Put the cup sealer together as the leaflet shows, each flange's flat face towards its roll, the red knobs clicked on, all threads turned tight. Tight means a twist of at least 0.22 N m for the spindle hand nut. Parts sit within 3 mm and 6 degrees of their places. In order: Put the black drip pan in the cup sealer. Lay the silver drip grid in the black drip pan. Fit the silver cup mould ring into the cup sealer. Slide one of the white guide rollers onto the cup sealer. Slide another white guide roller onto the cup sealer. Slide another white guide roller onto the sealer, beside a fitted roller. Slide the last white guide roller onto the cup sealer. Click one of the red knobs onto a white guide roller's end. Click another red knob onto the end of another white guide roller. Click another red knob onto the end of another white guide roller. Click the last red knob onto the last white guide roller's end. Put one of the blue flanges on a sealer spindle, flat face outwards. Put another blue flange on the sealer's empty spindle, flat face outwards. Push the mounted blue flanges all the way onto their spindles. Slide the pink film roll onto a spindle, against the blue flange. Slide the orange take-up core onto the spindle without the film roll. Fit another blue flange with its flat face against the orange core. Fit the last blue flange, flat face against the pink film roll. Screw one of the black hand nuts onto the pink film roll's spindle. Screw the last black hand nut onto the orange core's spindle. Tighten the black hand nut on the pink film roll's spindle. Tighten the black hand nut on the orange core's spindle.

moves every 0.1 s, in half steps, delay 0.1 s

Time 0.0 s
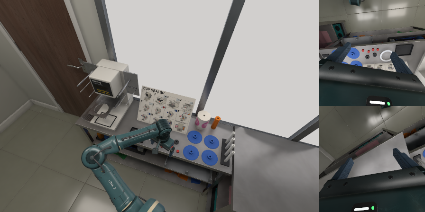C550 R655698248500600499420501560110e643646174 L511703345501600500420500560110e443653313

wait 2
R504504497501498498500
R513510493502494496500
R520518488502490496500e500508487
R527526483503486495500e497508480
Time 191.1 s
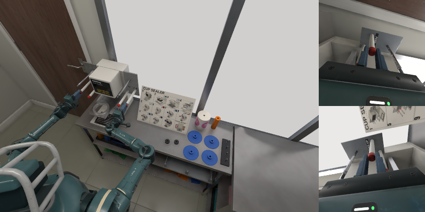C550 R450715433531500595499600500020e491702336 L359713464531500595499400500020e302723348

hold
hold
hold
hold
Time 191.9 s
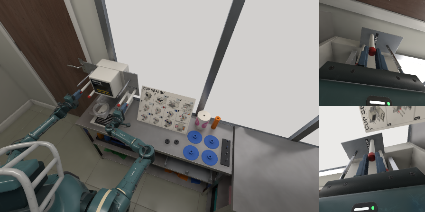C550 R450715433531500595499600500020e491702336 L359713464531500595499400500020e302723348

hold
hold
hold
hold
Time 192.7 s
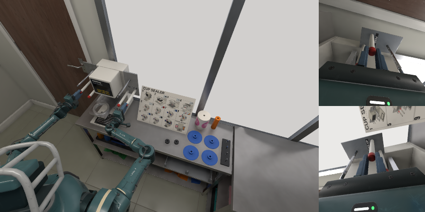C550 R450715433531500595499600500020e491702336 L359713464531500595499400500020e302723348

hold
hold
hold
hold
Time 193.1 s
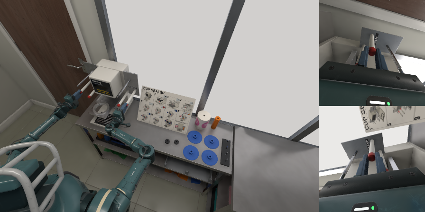C550 R450715433531500595499600500020e491702336 L359713464531500595499400500020e302723348

hold
hold
hold
hold
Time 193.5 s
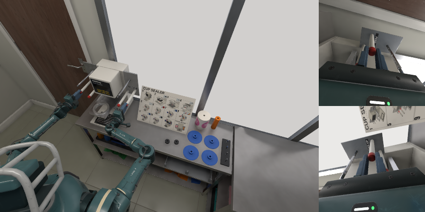C550 R450715433531500595499600500020e491702336 L359713464531500595499400500020e302723348

hold
hold
hold
hold
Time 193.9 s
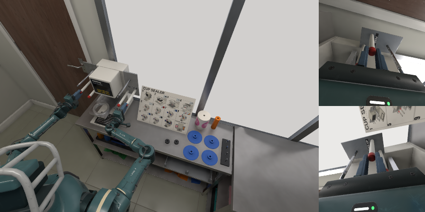C550 R450715433531500595499600500020e491702336 L359713464531500595499400500020e302723348

hold
hold
R500500496500500500512 L500500496502500501512
hold
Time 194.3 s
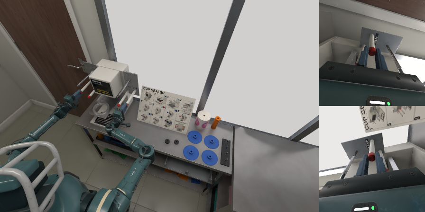C550 R450715433531500595499600500020e491702336 L359713464531500595499400500020e302723348

hold
L498500499
hold
R496500491 L496500491
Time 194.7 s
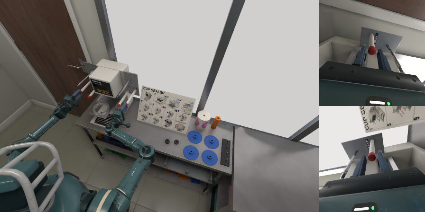C550 R450715433531500595499600500032e491702336 L359713463531499595500400499032e302724348

R491500479 L493500478
R484498457 L487500457
R480498435e513498493 L483502434499500502500
R476500426498498495500 L493510419500500509500
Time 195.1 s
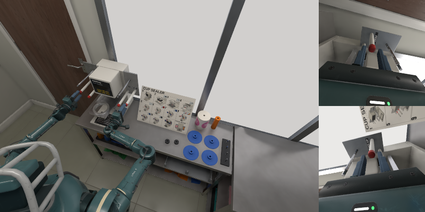C550 R447715426531500595499600500032e494703335 L357713456531500595500400500032e295725342

R477502433497492485518 L511518415501500519500
R489510465495488475500 L530530414500502530500
R504516502496484469500 L543534416499502536500
R511522522496484466500 L550538416500500538500
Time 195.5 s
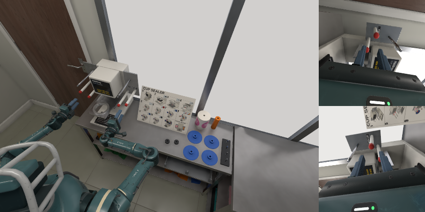C550 R444715415526499597509600498044e497702333 L359717440532504595513401500032e289724335

R513524527496482466500 L553540415500500538500
R513522527496482466500e518474492 L553540415500502538500
R512522525496482466500e515474492 L550538416500502538518
R512522525494482465500 L551538418500502538500
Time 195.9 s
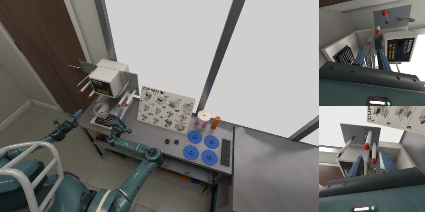C550 R446720421512497599534594498050e501698331 L370726422530513595541409500032e288725334

R512522525494482465500 L552538421500500538500
R512524525496484466500 L556540435500500538500
R514524525496484466500 L559538454500502538500e555534532
R512524525494482465500 L562538481498502538500
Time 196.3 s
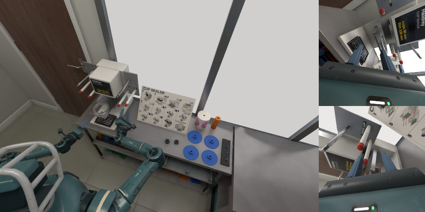C550 R449725426499499600557582501050e503695330 L381734406525521594565424500050e295731336

R513524523493482467500 L566538504498500538500
R513524523495482468500 L573538521500500538500
R512524525496482466500e495482504 L576538532500502538500
R512526525494482465500 L577536539499502540500
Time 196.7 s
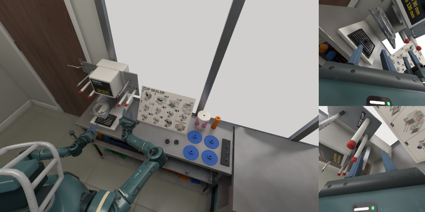C550 R451730431487505599575566507050e504692329 L395742405519528594584445500050e311738344

R513524523494484465500 L577536539500502538500
R515526522494484465500 L577538539500502538500
R513526523496482466500 L575536538500500538500
R513526523495482468500 L569532537499500536500
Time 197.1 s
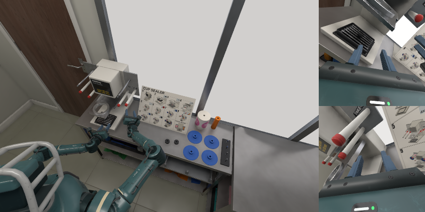C550 R454736436476514596588545515050e503689330 L411750414511532594596472498050e331738352

R514526521495484468500 L564530532499502531500
R514524521496484466500 L549524527498502524500
R513526523496482466500 L535518519499500518500
R514524521496484470500 L521512511499500511500
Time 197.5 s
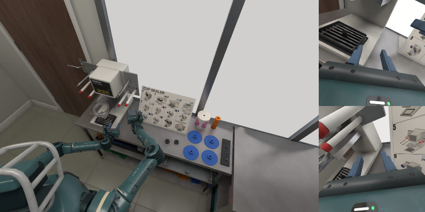C550 R457741440469524592594522526050e501690331 L425756421503534594600495498050e349735355

R511520517495486475500 L511506506
R507514513495490479500
R509512509497494485500 L500500500
R506506506500496491500
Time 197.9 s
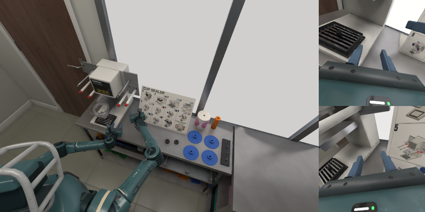C550 R460746444465534587593505535050e501696331 L428758422501535594600500498050e354735355

hold
hold
R497498501500500500500
hold
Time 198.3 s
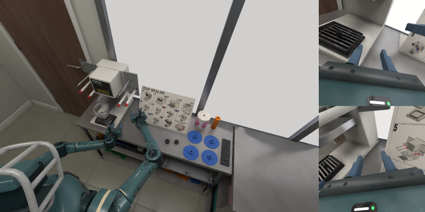C550 R460747445465535587593501537050e501701331 L428758422502535594600500498050e354735355

hold
hold
hold
B501498494
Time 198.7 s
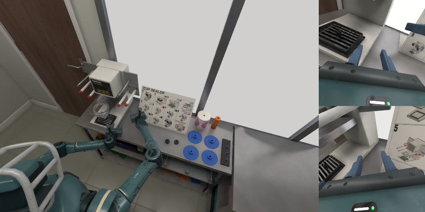C550 R460746445465535587593501537050e501700331 L428758422502535594600500498050e354735355

B504494484
B507490472
B509486460
B511482449
